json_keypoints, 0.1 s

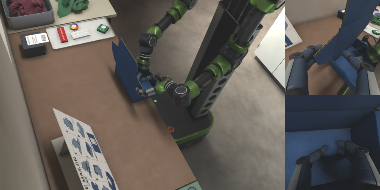R 475 -32 23, 45 -12 -89, 4 -99 15, 22, tips 0 -20 146, 12 19 147, -12 19 146. L 509 148 178, 63 -59 -50, -68 -74 1, 47, tips 0 33 146, 12 -32 146, -12 -31 146. Base. Camera 967 818 1223, -34 -48 -81, -90 41 14
{"right": {"points": [421.6, -17.5, 129.6, 474.6, -10.9, 20.1, 476.1, -52.4, 26.4], "thumb": [0.0, -20.0, 145.5], "index": [11.5, 19.3, 146.9], "middle": [-11.5, 18.9, 146.5]}, "left": {"points": [433.4, 219.3, 237.5, 486.7, 123.5, 178.3, 532.3, 173.0, 177.5], "thumb": [0.0, 32.9, 145.7], "index": [11.5, -31.7, 146.3], "middle": [-11.5, -31.4, 146.4]}, "base": [0.0, 0.0, 0.000]}

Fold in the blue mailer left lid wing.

{"right": {"points": [420.6, -17.6, 115.0, 471.6, -1.8, 2.6, 474.1, -66.6, 13.9], "thumb": [0.0, -44.0, 149.6], "index": [11.5, 18.9, 146.9], "middle": [-11.5, 19.1, 146.4]}, "left": {"points": [391.6, 210.6, 230.7, 453.0, 117.6, 174.8, 495.7, 170.1, 175.4], "thumb": [0.0, 33.1, 145.7], "index": [11.5, -32.0, 146.4], "middle": [-11.5, -31.9, 146.5]}, "base": [-0.2, 0.1, 0.000]}
